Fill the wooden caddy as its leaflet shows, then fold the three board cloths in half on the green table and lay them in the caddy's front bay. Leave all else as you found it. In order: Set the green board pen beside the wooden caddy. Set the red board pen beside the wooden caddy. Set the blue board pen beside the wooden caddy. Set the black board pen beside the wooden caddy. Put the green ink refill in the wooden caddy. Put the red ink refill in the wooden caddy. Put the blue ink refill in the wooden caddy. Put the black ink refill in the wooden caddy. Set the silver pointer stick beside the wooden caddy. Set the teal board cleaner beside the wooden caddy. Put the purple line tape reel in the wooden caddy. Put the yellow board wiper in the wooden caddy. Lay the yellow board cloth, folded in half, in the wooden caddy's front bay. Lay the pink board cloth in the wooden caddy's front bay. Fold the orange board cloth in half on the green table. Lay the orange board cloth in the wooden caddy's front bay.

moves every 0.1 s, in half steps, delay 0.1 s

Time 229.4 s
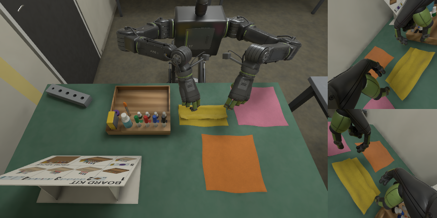C559 R526657356500600508535507407034t515523624i524571625m506573625r490540566l479539559e454618418 L571657356500600507538493592033t516476624i524427625m506428625r490460566l479461559e644632412

R488550543492506501500t500499500i500501500m500500501r500500501l500499500 L501550543493494500500t499502500i500501500m500500501r500500501l500500501
R487558548490508500500m500500501 L500558547493492500500m500499500
R488564543493506500500l500500501 L499564542493494500500t500505501
R491566536494504501500t500498501 L500566534494496501500
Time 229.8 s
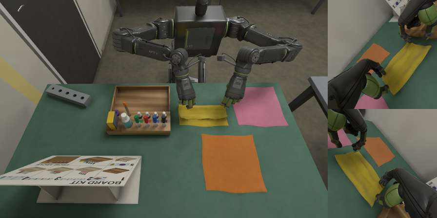C559 R524669365500600501531501405033t515523624i524571625m506572626r490540566l479539559e446623421 L571669365500600502534498594032t515476624i524429625m507429625r490460566l478461560e650638415

R494562525m500500499 L501564523497498500500
R497554515e493520500 L501556513
R498540506e498512499 L501540508
R500524503r500500499 L499524504
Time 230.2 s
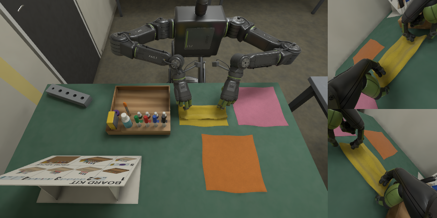C559 R523681369500600499529500404035t515522625i524572625m506571625r490540567l478539560e444627421 L571682369500600500532500595034t515478624i524429625m507428625r490460567l478461560e652643416

R500514503 L500514503
R499510502 L499510502
R499506502 L502508501
R499504502m500500501
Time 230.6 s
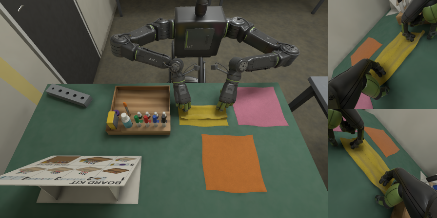C559 R523686369500600499530499405034t515522625i524571625m506571625r490540566l478539560e444628421 L571686370500600500533500595034t515478624i524429625m506428625r490460567l478461560e652645417

L500502500
Ri500500501 L500502500
R499506502 Lm500500501
Li500499501
R499506502t500506499i500495500m500496500 Lt500494500i500504501m500504501
R500506500t500506500i500494500m500495500 L500502500i500504500m500505500
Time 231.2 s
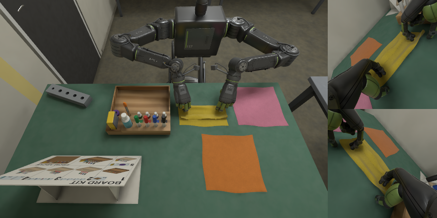C559 R523685369500600499530499405033t515522625i524571626m506571625r490540566l478539560e444629421 L571686369499600500533501595033t515478624i524430625m506429625r490460567l478461560e652645417

R500506497i500494500m500495500 L500504497i500506500m500505500
R501506498t500504500i500494500m500495500 L498504496t500495500i500507500m500506500
R501506498t500505500i500494500m500495500 L498504496t500496500i500506500m500505500
R501506498i500493500m500495500 L500504497t500496500i500507500m500505500
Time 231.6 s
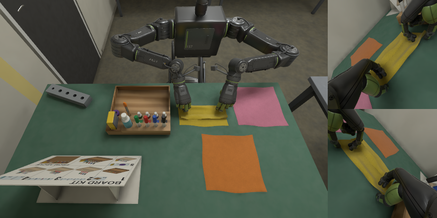C559 R523685368500600498530498404021t515529624i524565626m507565625r490540566l478539560e444629421 L570686368499600499533501595020t515470625i524436626m507435626r490460567l478461560e652645416

R501506498t500504500i500493499m500495500 L498504499t500496500i500507499m500506500
R501506498t500504500i500492499m500495500 L498504499t500496500i500508499m500505500
R501506498t500505500i500498499m500495500 L497504498t500495500i500508499m500506500
R501506498t500505500m500495500 L497504498t500495500m500506500
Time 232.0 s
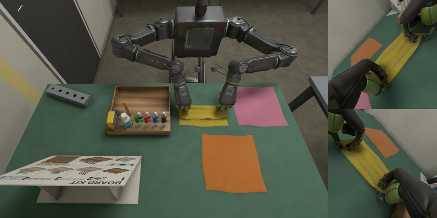C559 R523685366500600499529499404009t515534625i524558626m507559625r490540566l478539560e445629420 L570686367499600500532501595008t515466625i524443626m507441625r490460567l478461560e651645416

R501506498t499505500m500495500 L498504499t500495500i499506500m500505500
Rt500505499m500498500 L500504500t500494500i499505500m500506500
Rt500506499m500501500 Lt500492499i500506499m500506500
Rt500507499 Lt500496499m499507500
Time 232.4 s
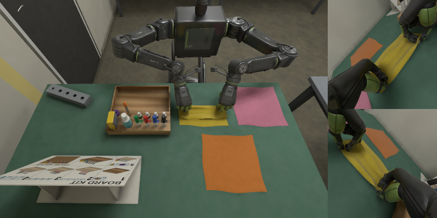C559 R524686366500600499530499405004t516538625i524558625m507555625r490540566l478539560e446629420 L570686366500600500533500595000t515463626i524451625m507447626r490460567l478461560e651645415

R499504502 Lt500491497i499503499m499504498r500500499
Rt499507499 Lt501481493i497508497m499508495r500500497l501499498
Rt500507498i499499500m500498500 Lt503472488i495513495m499511493
Rt501517493i498493498m499493497r500500498l501500498 Lt504471486i495514493m499512493r500500497l501500497
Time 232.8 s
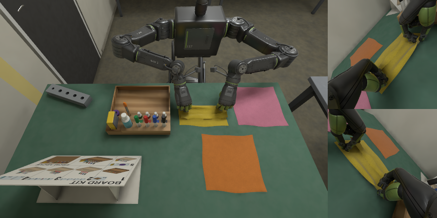C559 R524685366500600499530499405003t515540625i524559625m507557625r490540566l478539560e446629420 L569686366500600500533500594000t515457624i524452625m506452624r490460565l479461559e650646415

Rt503527487i498488495m499488494r500500497 Li495513494r500500497l501500497
Rt503528486i498487495m499487493r500500497l501500497 Lr500500497
Rr500500497 Lm500510494r500500497l500500498
Rt502526487i498489496r500500497l501500497 Lt503478489i494510495r500500497l500500498
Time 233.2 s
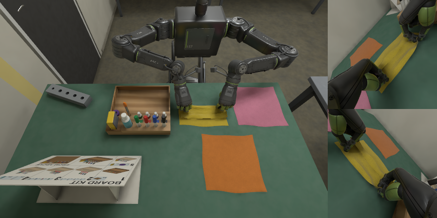C559 R524686366500600499530499405000t517544624i523557624m507554624r490540563l479539557e446629420 L570687366500600500533500595000t515451622i525455624m504455623r490460561l479460555e651646415

Rr500500497 Ll500500498
Rr500500497l500500498 Lr500499497l500499498
Rr500501497l500500498 Ll500499498
Rl500500498
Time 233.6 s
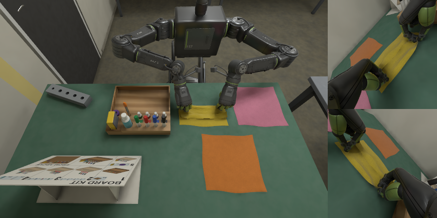C559 R524686366500600499530499405000t517544624i523557624m507554624r490540559l479539554e446629420 L570687366500600500533500595000t517451622i526454624m506454623r490460558l479460553e651646415

Rr500501498l500501498 Lr500499499l500499499
Rr500501498 Ll500499499
Rl500501499 Lr499499499
Rr500501499l500501499 Lr499499499
Rr499502499 Lr500498499
Rl500501499
Lr500499500
hold
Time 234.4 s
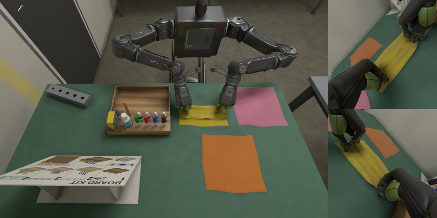C559 R524686366500600499530499404000t517544624i523557624m507554624r490543556l478542551e446629420 L570687366500600500533500595000t517451622i526454624m506454623r490457556l478458551e651646415

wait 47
L499496502
L500494503t501485492i495508496m499504497r500501501l500500501
L501494506t499504499i498494500m500491500r500501502l501502503
L502494507t499521502i500480502m501483502r500503506l501503505
L503496510t499527503i500479501m501480502r500502506l500501504
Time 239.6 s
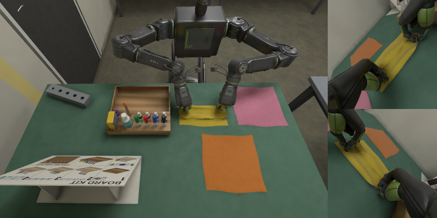C559 R524686366500600499530499405000t517544624i523557624m507554624r490543556l478542551e446629420 L570686367500600500533500595000t516450621i525449625m506451622r490458558l478460553e651645415

L503496510m500483503l500501503
L503498510i498492499m499489501r500500502
L503498510r500500502l501500502
L501500508t500502500i499498500r500500502l501500502
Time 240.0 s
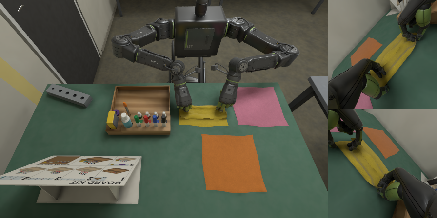C559 R524686366500600499530499405000t517544624i523557624m507554624r490543556l478542551e446629420 L571686369500600500533500595032t515477625i524429625m506430625r490460563l478461557e652645416

Lr500500502
L500502503r500500502l500500502
L502506501l500500501
L500506500
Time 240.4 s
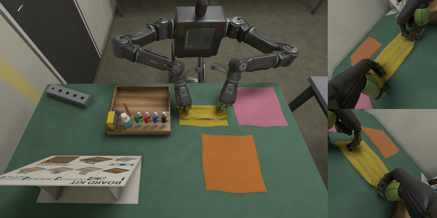C559 R524686366500600499530499405000t517544624i523557624m507554624r490543556l478542551e446629420 L571686369500600500533500595034t515478624i524429626m506429625r490460566l479461559e652645416

L499506502
L500508503
Lm501499501
hold
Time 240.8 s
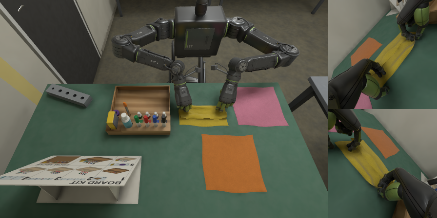C559 R524686366500600499530499404000t517544624i523557624m507554624r490543556l478542551e446629420 L571686369499600499533501595034t515478624i524429625m506429625r490460566l479461560e652646417

hold
L500502503
L500496500
L500494493
L499494487m500499500
L499498487
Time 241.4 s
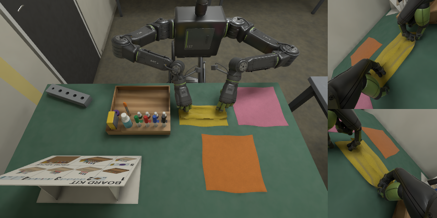C559 R524686366500600499530499404000t517544624i523557624m507554624r490543556l478542551e446629420 L571686368500600500532500595034t515478624i524429626m507428626r490460566l479461560e652645416

L499502492m499500500
L498508496
L498508499
L502508501m500499500
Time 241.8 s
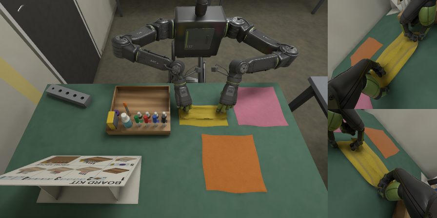C559 R524686366500600499530499405000t517544624i523557624m507554624r490543556l478542551e446629420 L571686366500600500533500595033t515478624i523430625m506429625r490460566l479461560e651646416

hold
hold
L500508500t500495500i500505500m500504501
L500508497
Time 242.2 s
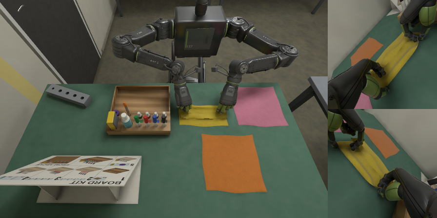C559 R524686366500600499530499404000t517544624i524557624m507554624r490543556l478542551e446629420 L570686366499600499533501595032t515477625i523431625m506430625r490460566l479461560e651646416

L498508496t500494500i500505500m500504500
L500508497t500495500i500505500m500505500
L500508497t500495500i500505500m500504500
L500508497t500494499i500505500m500504500
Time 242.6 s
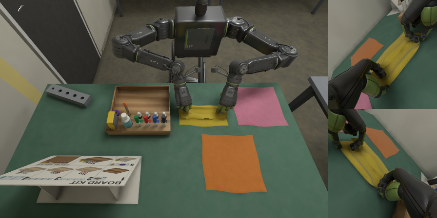C559 R524686366500600499530499404000t517544624i524557624m507554624r490543556l478542551e446629420 L570686365499600499533501595021t515472625i523437625m506436625r490460566l479461560e651646415

L498508499t500494499i500505500m500504500
L500508497t500493499i500506499m500504500
L500508497i500506500m500504500
L500508497t499499500i500506500m500505500
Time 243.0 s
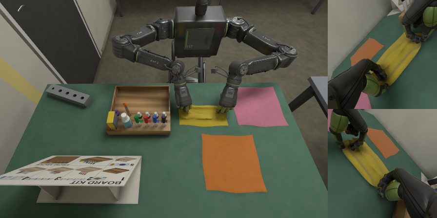C559 R524686366500600499530499404000t517544624i524557624m507554624r490543556l478542551e446629420 L570686364499600500533501595014t515471625i524442625m506441625r490460566l479461560e650646415

Li500505500
Li500506499m500505500
Li500506499m500505500
Li500505499m500505500
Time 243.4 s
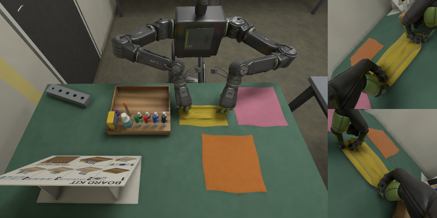C559 R524686366500600499530499404000t517544624i524557624m507554624r490543556l478542551e446629420 L569686364499600500533501595011t515472625i524448625m506445625r490460566l479461560e650646415

Li500504499m500505500
Li500503500m500505500
Lt500490498i499500500m500502499
Lt501478494i498505498m499507496r500500498l500499498
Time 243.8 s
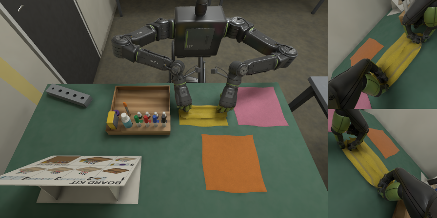C559 R524686366500600499530499405000t517544624i524557624m507554624r490543556l478542551e446629420 L569686363499600500533501595006t515472625i524452625m506449626r490460566l479461560e650646415

Lt503468488i497510495m499511493r500500497l501500497
Lt503468487i497511495m499511493r500500497l501500497
Lr500500497l501499497
Lm498510494r500500497l501500498
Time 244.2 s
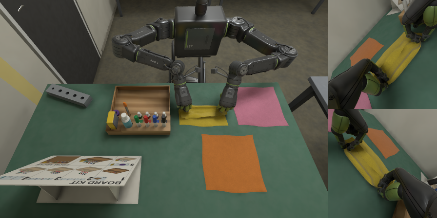C559 R524686366500600499530499404000t517544624i524557624m507554624r490543556l478542551e446629420 L570686364500600500533500594000t516467625i525454624m506452624r490460563l479461557e650646415

Rm498489495 Lt503469487m500511494r500500497l500500498
Lr500500497l500500498
Ll500500498
Lt504468487m500511494r500499497l500499498
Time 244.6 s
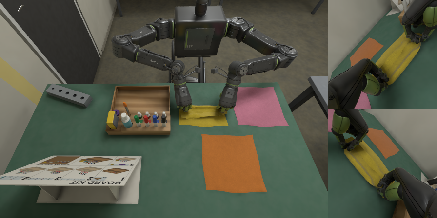C559 R524686366500600499530499405000t517544624i524557624m506553624r490543556l478542551e446629420 L569687364499600500533500594000t515467625i525455624m505453623r490460559l479460554e650646415

R497500500 L501504498i494510495l500499498
R498494499 L501496498
R500484497 L501486498t503468487m498512494r499499499l500499499
R500472497 L501472498i494511495
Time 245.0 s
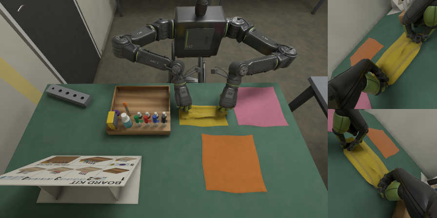C559 R524684365500600500530500404000t517544624i524557625m506553624r490543556l478542551e446628420 L570686363500600500533500595000t516459623i524457623m507454624r490459557l478459551e650645414

R500464497 L501462498r500499499
R500464497 L501460496r500498499
R498466496 L501464496i496513493
R498474496 L501472496
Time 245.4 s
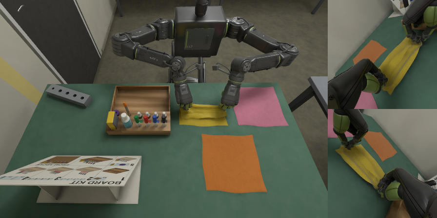C559 R523678364500600500530500404000t517545624i524557625m506553624r490543556l478542551e446626420 L570679362500600500533500595000t514458623i522453625m506456623r490457556l478459551e649642414

R500482497 L501480498i496513494
Lt503482492i497505497m499504496
Lr500500501
R500498503 Lt502483493i497505497m500503497r500499499l500499499
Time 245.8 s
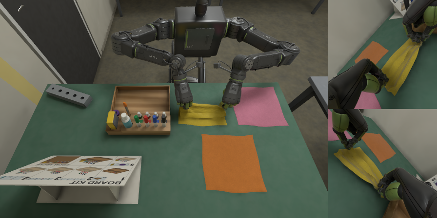C559 R523675364500600500530500404000t517545624i524557625m506553624r490543556l478542551e446625420 L570676362500600500533500595000t515456622i524454624m504456623r490457556l478459551e649641414

Lt501493497i498503498m502500500r500499498l500499498
Lt501498499i499501500m501498501l500500499
L500500503t500507500i501493501m500490502r500502502l500501501
L499502504t499520502i502483502m500482503r500503508l501503505
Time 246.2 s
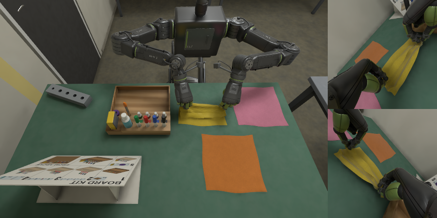C559 R523675364500600500530500404000t517545624i524557625m506553624r490543556l478542551e446625420 L570676362500600500533500595000t515455622i524450625m505453623r490456555l478458550e649641414

L499504504500502500500t499526502i501476501m500472503r500503509l501503508
L501506506500504500500i500482500m501480501r500501505
L500506507500506500500i499490499r500500502
L500508507i499496499r500500502l500500502
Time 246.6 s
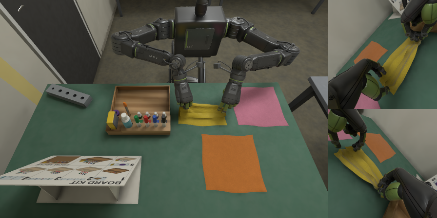C559 R523675364500600500530500404000t517545624i524557625m506553624r490543556l478542551e446625420 L570677363500600500535500594039t514481624i525427626m505426626r490460563l479461558e649641414

L500508507500504500500
L500510507500504500500t501499501i499500500r500500502
L500512507500504500500
L500514507500504500500r500500501l501500501
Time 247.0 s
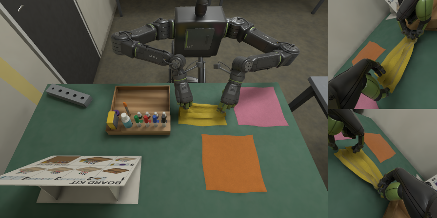C559 R523675364500600500530500404000t517545624i524557625m506553624r490543556l478542551e446625420 L570680364500600500538500593041t515481625i524425626m506425626r490460565l478461559e650643415

L499516504
L500518503
L502518501
L500516500
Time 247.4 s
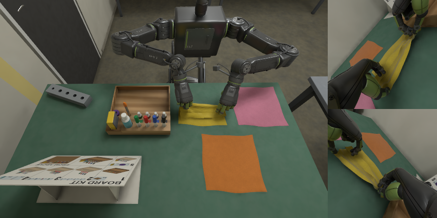C559 R523675364500600500530500404000t517545624i524557625m506553624r490543556l478542551e446625420 L570684364500600501539500592040t515480625i524426626m506425626r490460566l479461560e651645415

L499514502
L500512503
L500508503m501500500
L500510503m501500500
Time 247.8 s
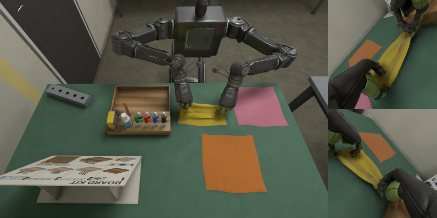C559 R523675364500600500530500404000t517545624i524557625m506553624r490543556l478542551e446625420 L570686364499600500539501592040t515480625i524426626m506426625r490460566l479461560e651646415

hold
Li500499500
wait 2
L500508500t500494500i500505500m500504501
L498508496
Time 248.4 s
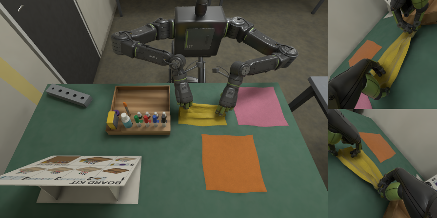C559 R523675364500600500530500404000t517545624i524557625m506553624r490543556l478542551e447625420 L570686364499600499539501592038t515480625i524427625m506427625r490460566l479461560e651646415

L496508495t500493500i500505500m500504501
L498508496t500493499i500505500m500504500
L498508496501500498500i500505500m500504500
L496508495t500493499i500505500m500504500
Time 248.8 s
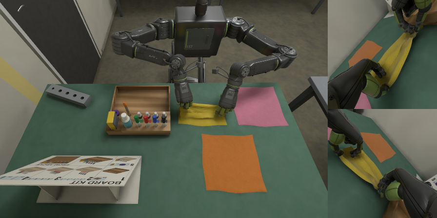C559 R523675364500600500530500404000t517545624i524557625m506553624r490543556l478542551e447625420 L569686362499600499539501592027t515475625i524433625m506433625r490460566l479461560e650646415

L496508495i500505500m500503501
L498508496t500496500i500504500m500503501
L498508496t500496500i500504500m500503501
L496508495t500496500i500504500m500503501
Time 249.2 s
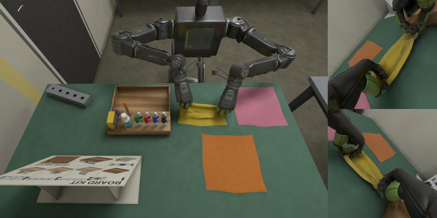C559 R523675364500600500530500404000t517545624i524557625m506553624r490543556l478542551e447625420 L568686361499600499539501592016t515470624i524440625m506439624r490460566l479461560e649646414

L496508495t500494500m501503501
L498508493t500498500i500503501m501503501
Lt500497499i500503501m500503501
Li500504500m500504500
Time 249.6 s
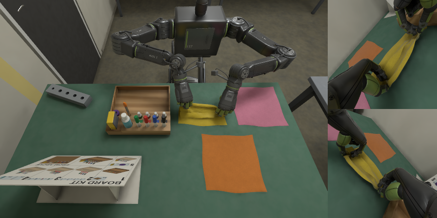C559 R523675364500600499530500404000t517545624i524557625m506553624r490543556l478542551e447625420 L568686359500600500539500592014t515474626i523445625m507444625r490460566l479461560e648646413

Li500505500m500504501
Li500505500m500504501
Li500505499m500504500
Lt500489498m500503499
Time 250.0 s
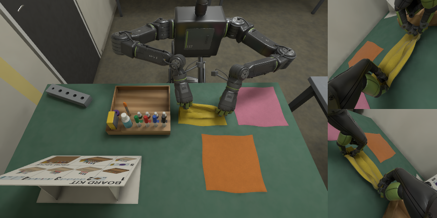C559 R523675364500600500530500404000t517545624i524557625m506553624r490543556l478542551e447625420 L568686359500600499539501592009t515473625i524450626m506448626r490460566l479461560e647646413

Lt502478494i498506497m499507496r500500498l500500498
Lt503467488i497510495m499511493r500500497l500500497
Lt504466487i497510495m499512493l501500497
Lr500500497l501499497
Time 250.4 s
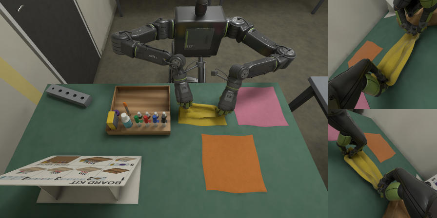C559 R523675364500600499530500404000t517545624i524557625m506553624r490543556l478542551e447625420 L568686359500600500539500592000t515469624i523456623m507452623r490460563l479461557e647646413

Lm498511495r500500497
Li499511495m500511494l500500498
Lr500500497l500500498
Lt505468487l500500498
R500494497 L501500498i497510495r500499497l500499498
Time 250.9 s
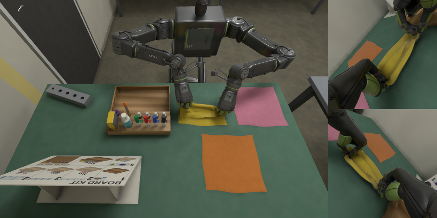C559 R523675364500600500530500404000t517545624i524557625m506553624r490543556l478542551e447625420 L567686359500600500539500592000t514469625i522456624m505453624r490460560l479461554e647646413

R499488494e504490501 L501492498t504467487l500499498
R499480487e504486501 L500474497
R497472483 L500456497r499499498l500499499
R499468482 L501448496m500512494
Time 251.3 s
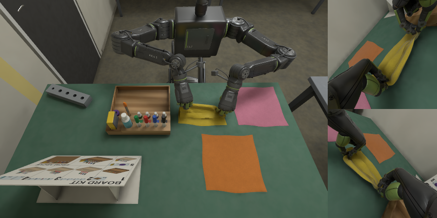C559 R523673362500600500529500404000t517545624i524557625m506553624r490543556l478542551e447623420 L568684359500600500539500592000t515469625i524456623m505453624r491459557l479460552e647645413

R500470480 L501450491m500512493r499499499l500499499
R499472477 L501454486r500498499
R499474474 L501456481t504466487
R498476472 L500460476
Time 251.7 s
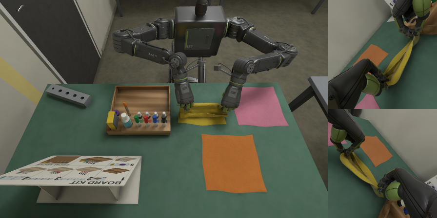C559 R523667357500600500530500404000t517545624i524557625m506553624r490543556l478542551e449621419 L568674356500600500539500592000t515469625i524456623m505453625r490458556l478458551e645640412

R500478470 L501464468
R501480471 L500468466t504466486m499513492
R500482473 L501472464
R498486479 L502480474
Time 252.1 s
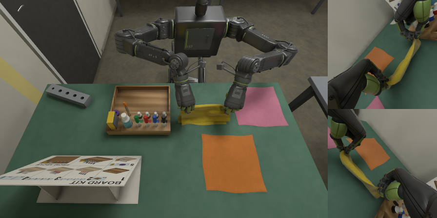C559 R523662349500600500530500404000t517545624i524557625m506553624r490543556l478542551e454621417 L568666348500600500539500592000t515468625i524456623m506452625r490457556l478458551e640636410

R499490487 L501488486
L500494493
L500496500
hold
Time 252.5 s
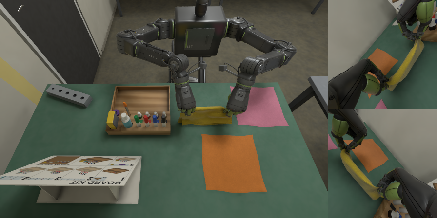C559 R523661347500600500530500404000t517545624i524557625m506553624r490543556l478542551e455620416 L568664345500600500539500592000t515468625i524456623m507452625r490457556l478458551e639635409

hold
hold
hold
hold
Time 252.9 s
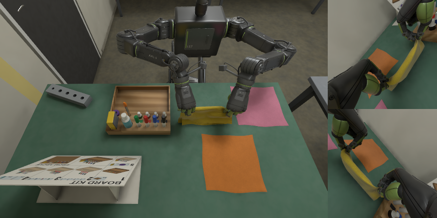C559 R523661347500600500530500404000t517545624i524557625m506553624r490543556l478542551e455621416 L568664345500600500539500592000t515468625i524456623m507452625r490457556l478458551e639635409

R501494506497500500500 L501494506497500500500
R502492514494500501500 L501490513494500501500
R500494530490500500500e481492516 L501492526490500500500
R499502542486500499500e475492521 L500498537487500501500
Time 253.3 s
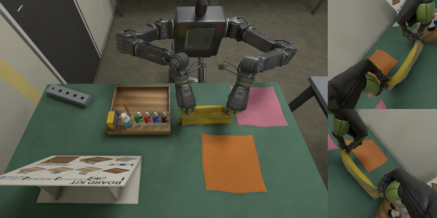C559 R523660349499600495530496405000t517545624i524557625m506553624r490543556l478542551e452619418 L568663347500600496539504592000t515468625i524456623m507452625r490457556l478458551e642635410

R500512544486500499500 L501506540487500501500
R502520541488500499500 L502516538487500501500e530506517
R502526538492500501500 L501524536490500500500
R501528536492500501500 L501526533490500500500
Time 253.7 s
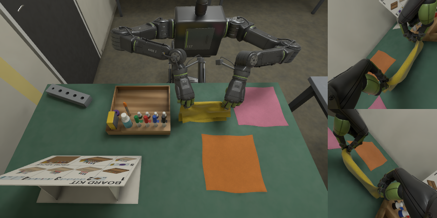C559 R523664358500599486530487405000t517545624i524557624m506553624r490543556l478542551e447620422 L568666355500599486539513591000t515468625i524456623m507452625r490457556l478458551e648637414

R501528536490500500500 L500528530490500500500
R500530534490500500500 L500528530490500500500
R499532532489500502500 L500530530490500500500
R500534530487500501500 L502530528488500499500
